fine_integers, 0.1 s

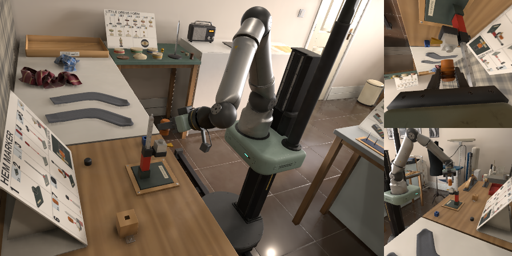R 536 104 1009, 42 -73 -54, 89 43 13, 34. Camera 860 795 1471, -45 -73 -51, -89 44 16
53604,10404,100916,12292,18102,-5158,3390

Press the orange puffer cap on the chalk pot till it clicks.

54384,11173,100029,11114,17921,-5709,2421
